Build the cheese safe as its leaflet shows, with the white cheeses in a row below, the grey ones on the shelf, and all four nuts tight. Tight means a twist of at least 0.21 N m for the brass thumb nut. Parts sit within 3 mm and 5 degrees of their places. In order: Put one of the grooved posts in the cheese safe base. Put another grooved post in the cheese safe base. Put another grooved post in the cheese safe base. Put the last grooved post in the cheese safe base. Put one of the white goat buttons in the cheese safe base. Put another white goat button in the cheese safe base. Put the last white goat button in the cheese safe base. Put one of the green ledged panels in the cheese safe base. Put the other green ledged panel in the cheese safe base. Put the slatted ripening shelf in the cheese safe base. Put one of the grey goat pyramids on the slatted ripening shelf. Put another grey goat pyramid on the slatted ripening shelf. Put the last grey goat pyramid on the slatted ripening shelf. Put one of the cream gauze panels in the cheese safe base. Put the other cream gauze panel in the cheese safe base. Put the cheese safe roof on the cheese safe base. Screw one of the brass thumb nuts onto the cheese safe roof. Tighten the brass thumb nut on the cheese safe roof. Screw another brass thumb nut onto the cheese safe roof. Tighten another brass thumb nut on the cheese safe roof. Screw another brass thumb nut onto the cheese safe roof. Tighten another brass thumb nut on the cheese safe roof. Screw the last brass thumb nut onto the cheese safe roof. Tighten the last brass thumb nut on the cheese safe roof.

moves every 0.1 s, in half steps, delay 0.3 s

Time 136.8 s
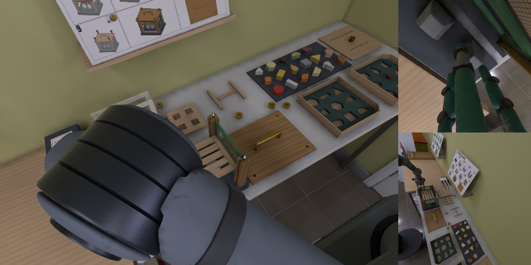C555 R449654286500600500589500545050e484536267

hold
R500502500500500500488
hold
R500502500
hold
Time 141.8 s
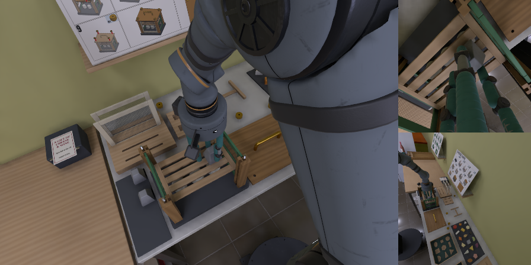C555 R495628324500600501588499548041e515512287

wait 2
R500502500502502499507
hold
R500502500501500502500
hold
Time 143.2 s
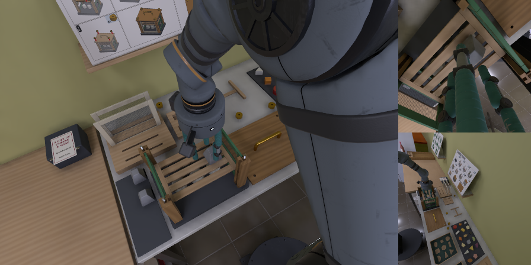C555 R493622323500600502591499542048e516510284

R409474464503566501500
R408480465503568501500
R408488465504566502500
R407494463504566502500
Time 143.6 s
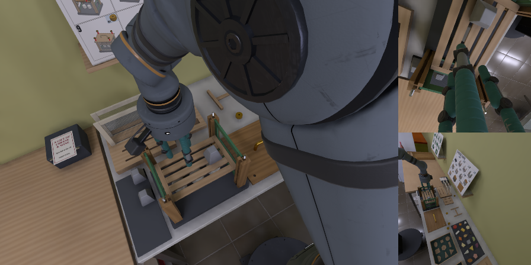C555 R476614317500600502600500502048e511510278

R407500463504568502500
R408504465504568502500
R421518470504566502500
R440538477503566501500e451556491
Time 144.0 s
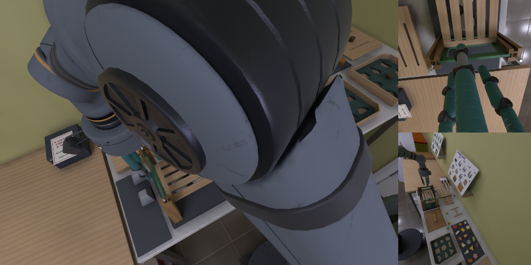C555 R456612309502600504588501453048e501515273

R462562486503566501500
R485584495504566502500
R497594499504566502500
R502594503503564501500
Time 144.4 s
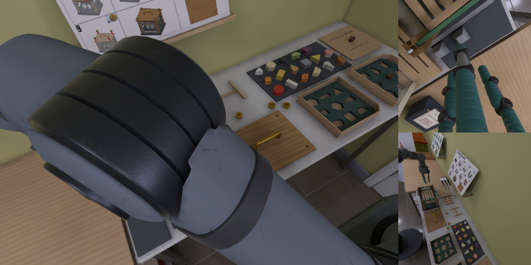C555 R441617303504600505555502417048e488526271

R501580502503552501500
R501558502503536501500
R500532500503522501500
hold
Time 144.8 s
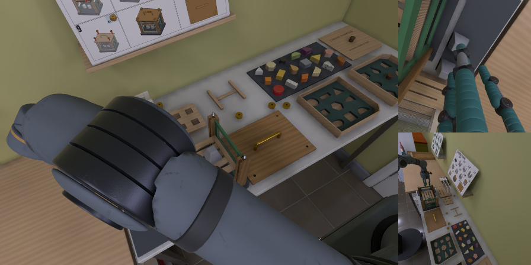C555 R440637302507600504510503401048e482538272

R501502502
hold
hold
R500506500500500500505
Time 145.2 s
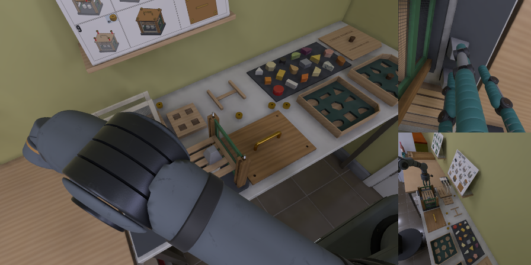C555 R440643302508600504496505400048e480544273

R500516500
R501530502
R501540502498500501497
R503542501
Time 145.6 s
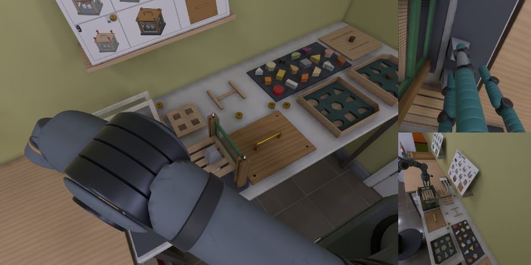C555 R440644303508600504497505400052e480544273

R504536502
R503524501
R500514500
R500506500
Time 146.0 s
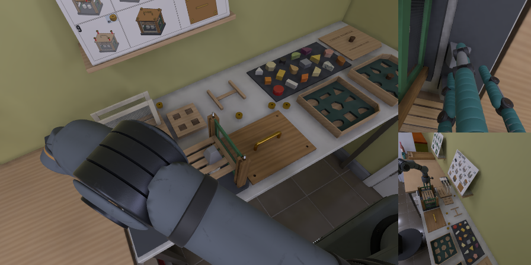C555 R440652303508600504497504400050e479549274

hold
hold
hold
R500502500500498500488
